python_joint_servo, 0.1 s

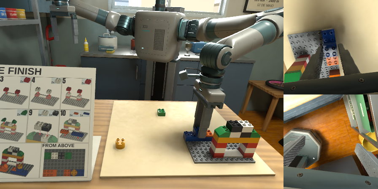R joints 126 63 -106 117 -68 98 -127, 484 -359 271, 0 0 -100, 0 -100 0, 128. L joints 105 53 -120 91 -81 73 -26, 633 407 52, 0 0 -100, -87 -49 0, 39. Torso joints 634. Base. Camera 1198 438 399, -83 -39 -39, -44 90 5
right.servo_j([2.208, 1.095, -1.852, 2.036, -1.188, 1.702, -2.216])
right.gripper.move(0.128)
left.servo_j([1.837, 0.924, -2.086, 1.594, -1.411, 1.267, -0.453])
left.gripper.move(0.039)
torso.move(0.634)
base.move(0.000, 0.000, 0.000)

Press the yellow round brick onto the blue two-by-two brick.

left.servo_j([1.857, 0.925, -2.079, 1.594, -1.399, 1.291, -0.447])
